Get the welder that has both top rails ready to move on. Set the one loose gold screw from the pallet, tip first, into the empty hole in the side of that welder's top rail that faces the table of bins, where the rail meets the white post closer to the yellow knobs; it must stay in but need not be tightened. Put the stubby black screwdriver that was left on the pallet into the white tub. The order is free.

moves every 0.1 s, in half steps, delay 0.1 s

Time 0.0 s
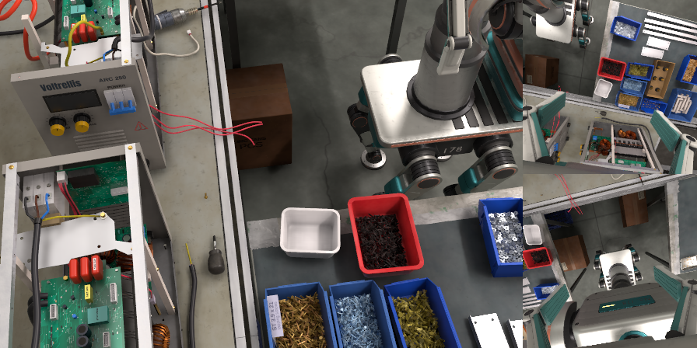C557 R544659532500600500487500599144e563625608 L555652405500600500513500401144e624631425

hold
R498506500 L498506500
R496518500500500498500e476524501 L494518500500500498500e494516498
R492536498e460546500 L492536498e488532499
R488556499500500496500e448564500 L488556499e486550499
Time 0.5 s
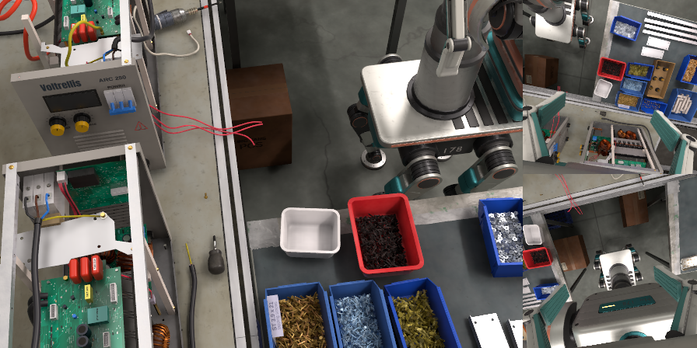C557 R544661532500600500487500599144e562626608 L555654405500600500513500401144e624631425

R486568499e446570502 L488568497500500496500e490560492
R494568498e446568504 L492570498e494564488
R498560500502500498500e454562502 L498562500e494560490
R500554500e460558500 L498554500e494556496
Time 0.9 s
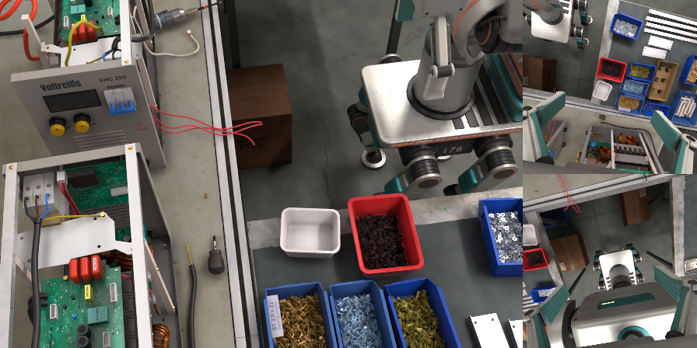C557 R542672532502600500487500599144e552638609 L552666405502600500513500401144e622641423

R498554500e460558500 L496554500e494554498
R498552500e456560498 L492556500502500498500e490554500
R500550500e444568494 L476568497502500492500e468552497
R504546500e435574489 L458580494503500486500e444548498
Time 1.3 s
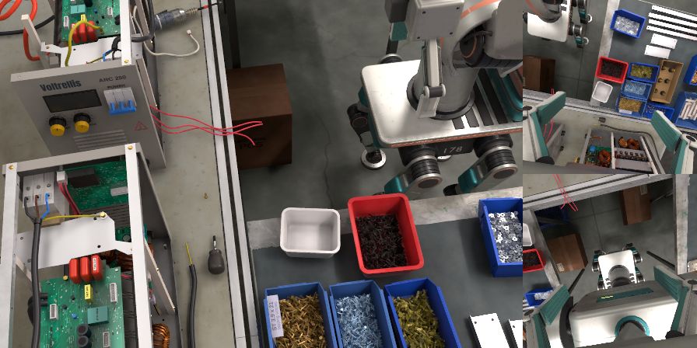C557 R541682532503600500487500599144e545648609 L552675405502600500513500401144e621652422

R496550498500500498500e427582483 L440594493503500482500e422548495
R478558497500500494500e427584481 L436594493503500480500e418548499
R470554495502500490500e441572484 L450574494501500484500e428542509
R478534497e468544489 L472540497e456524512
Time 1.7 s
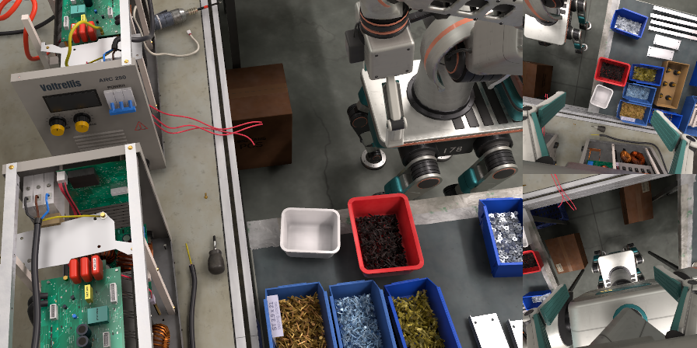C557 R539693531505600500487500599144e530666606 L541693403514599502513500401144e606663421

hold
L504500500
hold
hold
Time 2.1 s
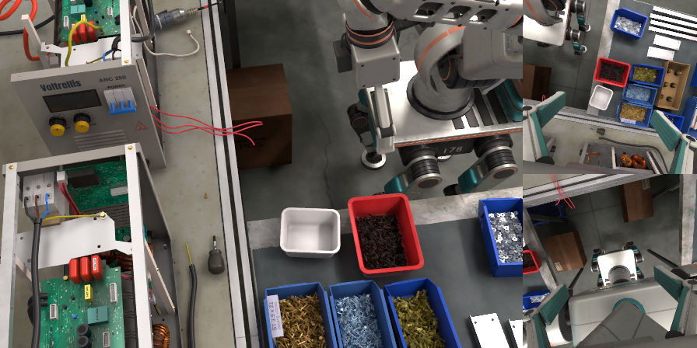C557 R539693531506600501487500599144e529667605 L541693404514599502513500401144e605663423

hold
L488514499500508500494
L480524497502518504484
L458546492502528504500
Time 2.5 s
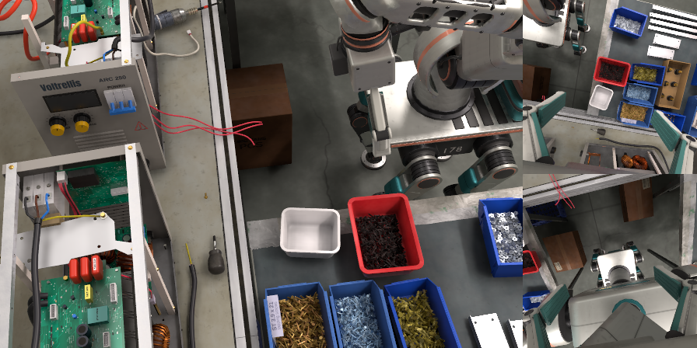C557 R538694532507600501487500599144e528668605 L539695403515599501510500401144e604664422

L441564486504536504474
L435570487502542506500
R502500502 L437570489502546508489
L435570487502546508500
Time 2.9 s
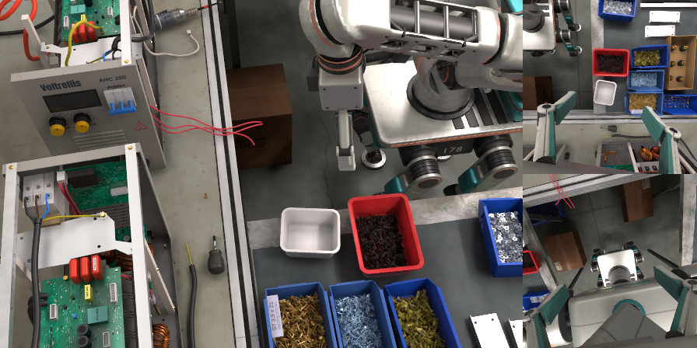C557 R538694531507600501487500599144e528668605 L528707401512599500484501401105e598673410

L431576485504546508490
L429578485504546506500
L433576487504546508491e460552460
L433576487502546508500e458550464
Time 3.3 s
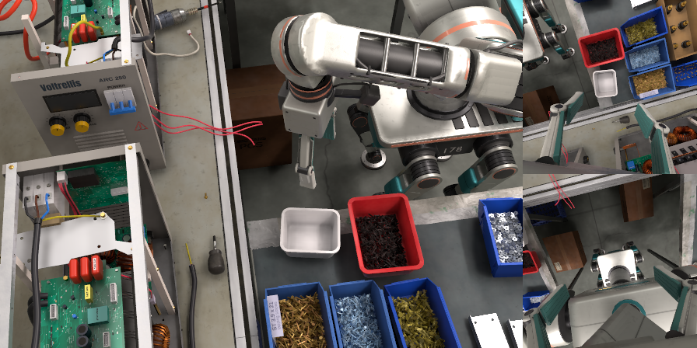C557 R538694531507600501487500599144e528668605 L516720399509600499457503410085e590681403

L431580487502546508492
L427586485502548506500
L429586485504548506494
L429588485504546506500
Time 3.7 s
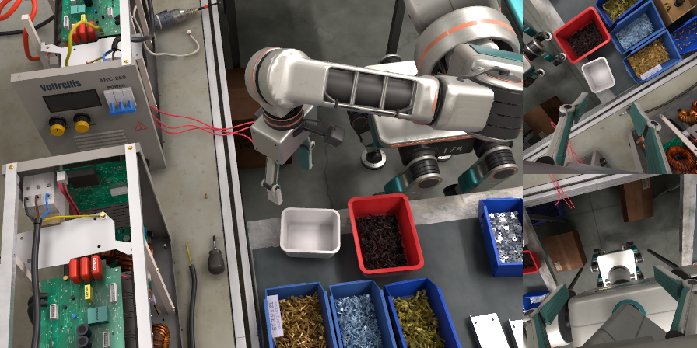C557 R538694531507600501487500599144e528668605 L505733397506600499436503423073e584687400

L427592485502546506495
L425596485502546506500
L423598485502548506496
L423600485502548504500e440548497
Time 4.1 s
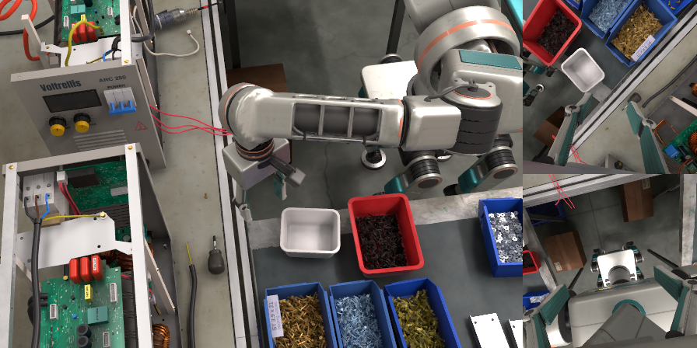C557 R538694531507600501487500599144e528668605 L491751394503600500415502447062e572695398

L423604483500548504500
R500500500 L421606483500546504500
L423606483500544504497
L431596485500540504500
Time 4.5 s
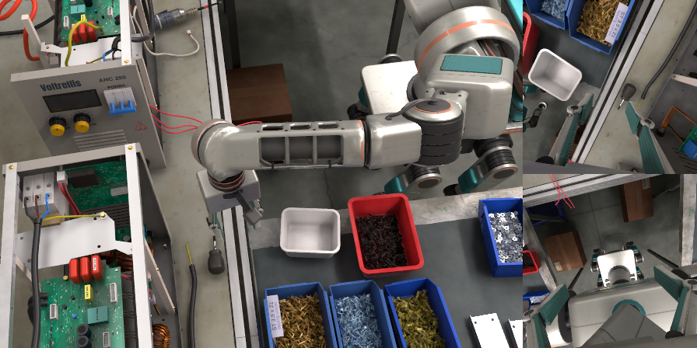C557 R538694531507600501487500599144e528668605 L477770391502600500404502473059e560704399

L441584488500534504500
L454566490500528502500
L464550494500520502500
L478530495498512502500
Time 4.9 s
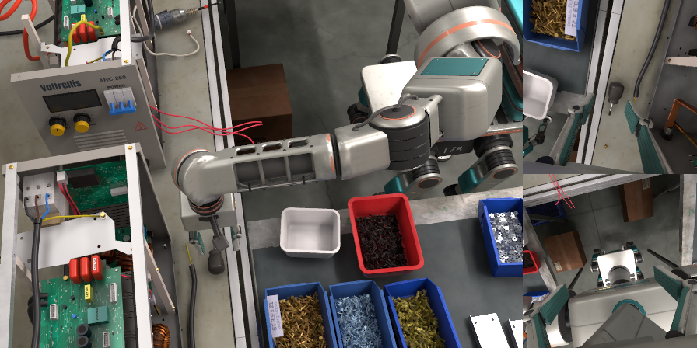C557 R538694531507600501487500599144e528668605 L468783389502600501400502491058e550710402

hold
hold
hold
hold
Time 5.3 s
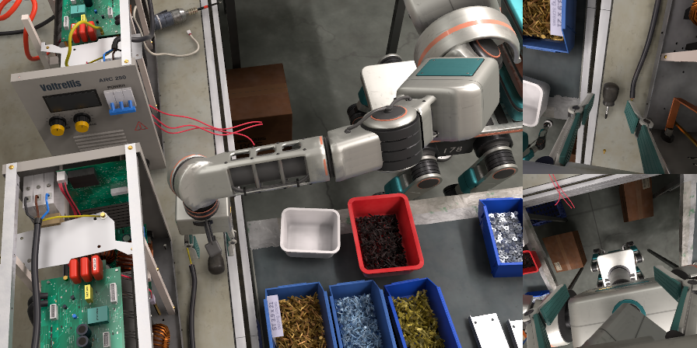C557 R538694531507600501487500599144e528668605 L467784389501600500400501494058e549711403

L500522498
L500540498500498500497
L500558498502496500500e498536488
L500562496500496500500e498536488
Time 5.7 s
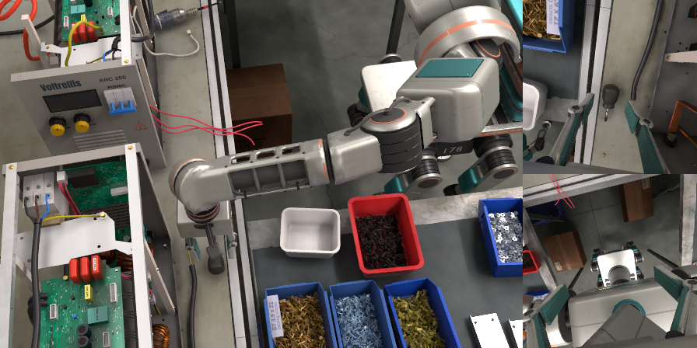C557 R538694531507600501487500599144e528668605 L467788389501600500400501493058e549712402

L500552496500496500500
L500538498
L500520500
L500510500500498502500
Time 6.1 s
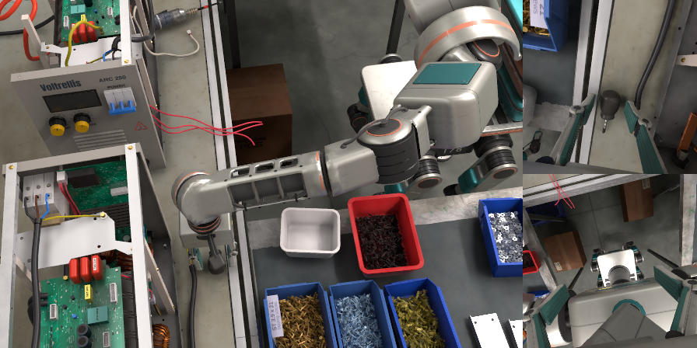C557 R538694531507600501487500599144e528668605 L467797388501600500400501491055e548717401

hold
L502500500500500500460
L500500500500500500460
L500500500500500500460
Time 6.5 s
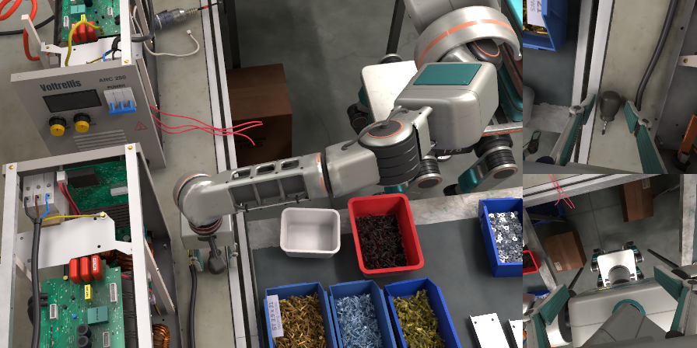C557 R538694531507600501487500599144e528668605 L467798388500600500400500491048e549718400

L500500500500500500460
L500500500500500500490
L500500500500500500490
L500500500500500500490
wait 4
L500482500500492500500
L502462500500484500500
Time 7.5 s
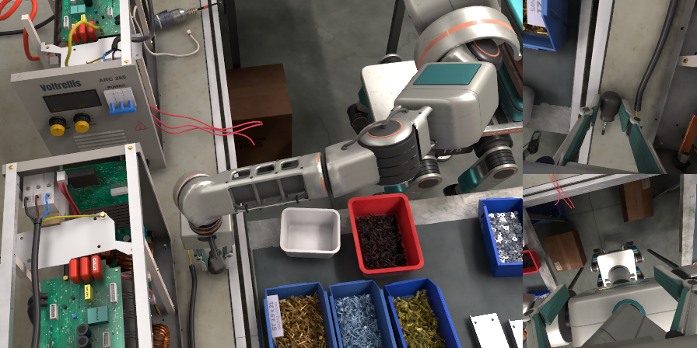C557 R538694531507600501487500599144e528668605 L467798388500600500400500490034e549718400

L506442502500472500500
L514436505500466500500
L526446509500460500500
L541460512500458498500
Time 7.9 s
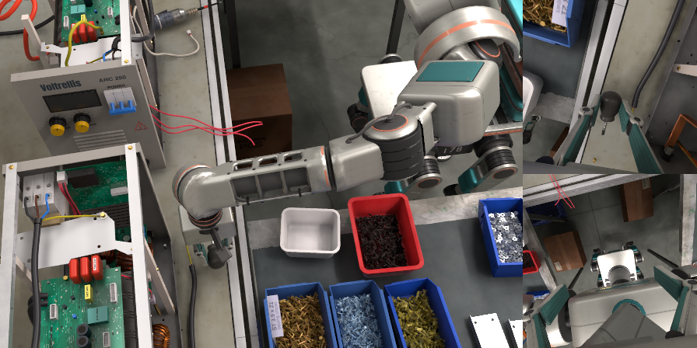C557 R538694531507600501487500599144e528668605 L468788389500600500403500474034e552712400

L555478518500456498500
L565490521500456498500
L571500521502456500500e570504461
L571502521502456500500e575510463
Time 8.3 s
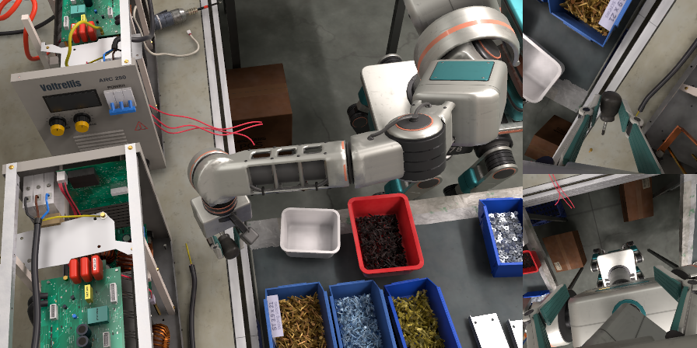C557 R538694531507600501487500599144e528668605 L478785392500600499414500449034e563710395

L571502521502456498500e567514467
L571502523500456498500
L571502523500456498500
L573502523500456498500
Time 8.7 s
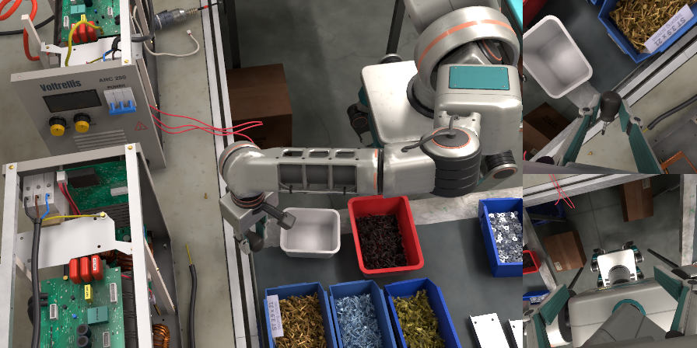C557 R538694531507600501487500599144e528668605 L489785395500600500428500430034e573712390

L573502523502456498500
L573502523502456498500
L571504523502456498500
L571502521500456498500
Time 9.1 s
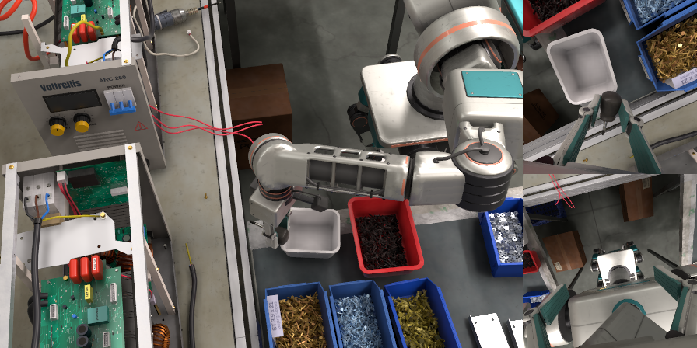C557 R538694531507600501487500599144e528668605 L502785399500600500450500414034e585716385

L571502521500458498500
L569502521500458498500
L563504519500462498500
L555502518500466498500
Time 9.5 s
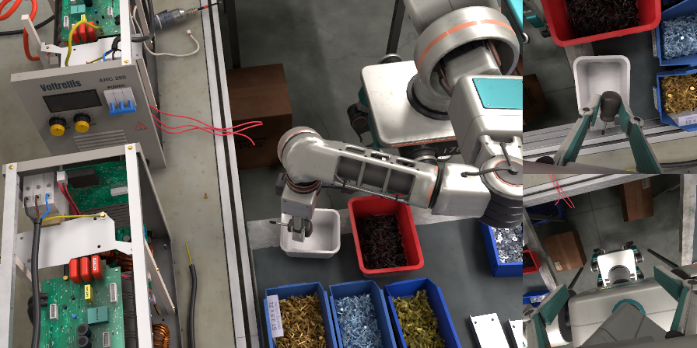C557 R538694531507600501487500599144e528668605 L516786403500600500477500403034e598727382

L543502514500474498500
L532500511500480498500
L520500505500488498500
hold
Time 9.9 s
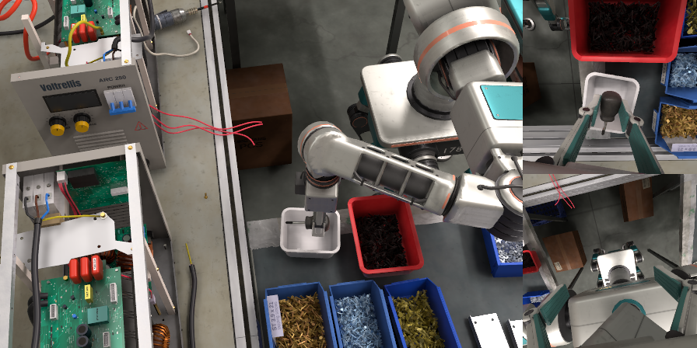C557 R538694531507600501487500599144e528668605 L522786405500600500491500400034e602733381

hold
hold
L500518500
L500536500
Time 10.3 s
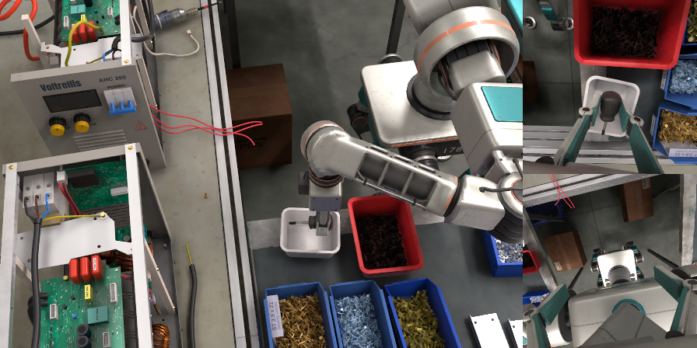C557 R538694531507600501487500599144e528668605 L524786406501600500494500400034e603734381

L500558500
L500568498
L500566500
L500556500
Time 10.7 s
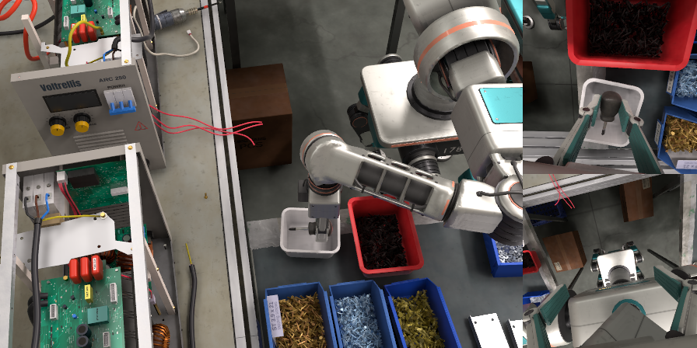C557 R538694531507600501487500599144e528668605 L524795405501600500494500400034e603737381

L500538500
L500526500500500502512
hold
hold
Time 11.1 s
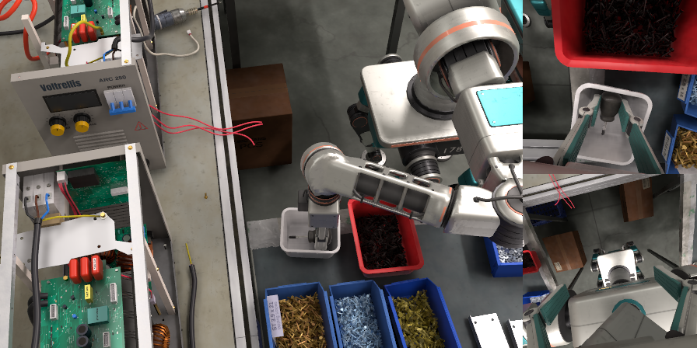C557 R538694531507600501487500599144e528668605 L524803405501600500494500400034e604739381

hold
hold
hold
L500476500
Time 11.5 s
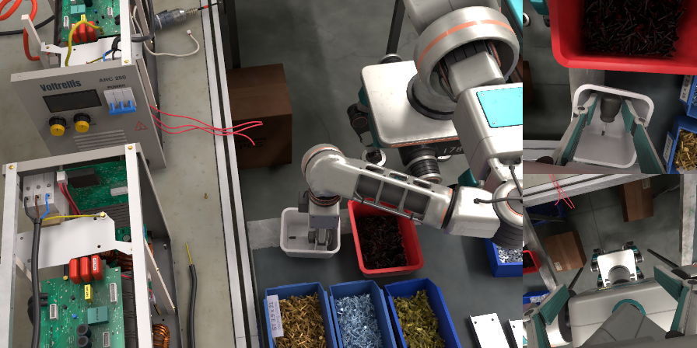C557 R538694531507600501487500599144e528668605 L524804405500600500494500400046e604740381

L500450500
L496416500500502500500
L492402502500506498496
L470418509500518498500e466428503
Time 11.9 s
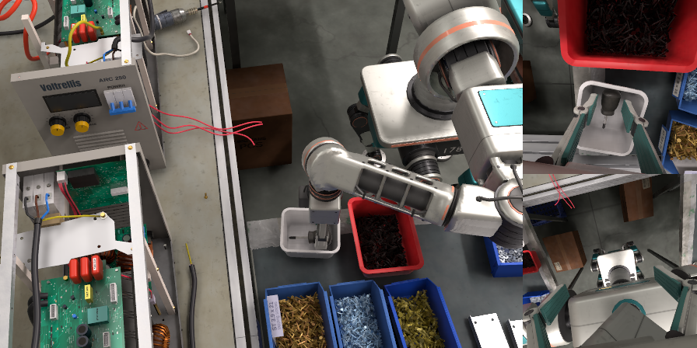C557 R538694531507600501487500599144e528668605 L523794405500600500493500400046e603736381

L451452518500532498492e448416508
L435484525500542498500
L429500527502546500496
L429504527502546502500
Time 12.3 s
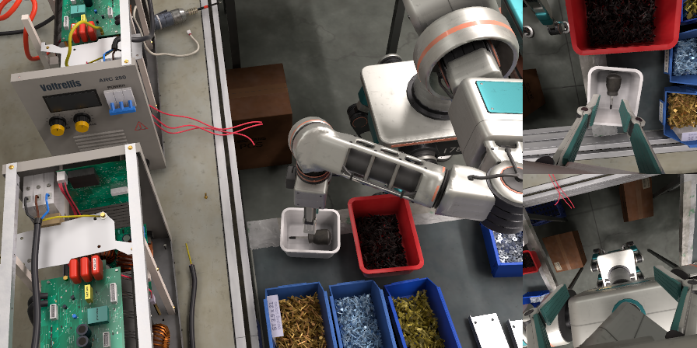C557 R538694531507600501487500599144e528668605 L517786408501600500478500402038e596725382

L429506525502546502497
L429508525500546502500
L429508525502548502496
L429506527502548502500
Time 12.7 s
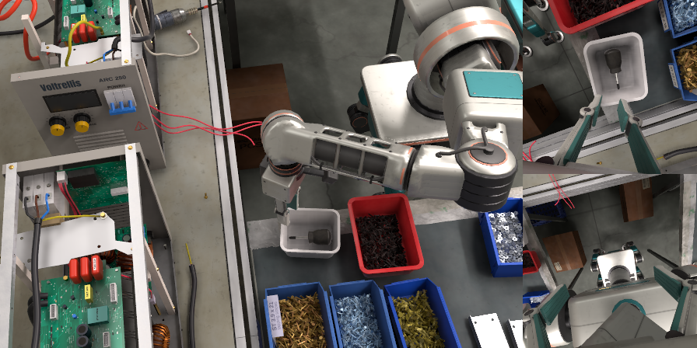C557 R538694531507600501487500599144e528668605 L504787412502600500452501412031e583714386

L429506525502546502497
L429508525500546502500e435488527
L429508525500546504497
L429510527500546502500
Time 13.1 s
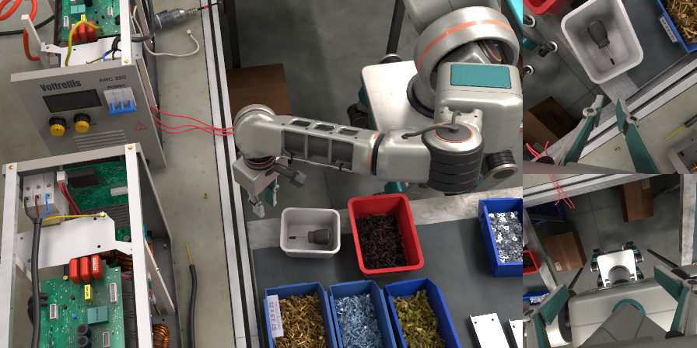C557 R538694531507600501487500599144e528668605 L492788417502600500429501430025e570709392

L427512527500546502500
L423516527500546502500
L421520527500546502497
L421524527500544502500
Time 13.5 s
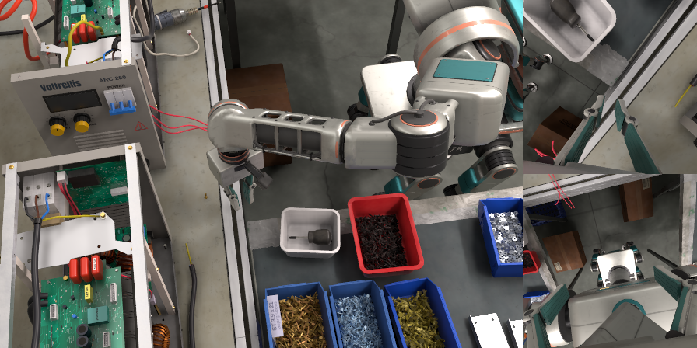C557 R538694531507600501487500599144e528668605 L479790422502600500412501452022e557708399

L425526527500542502500
L435526525498536502500
L445522520498530502500
L457518516498522502500
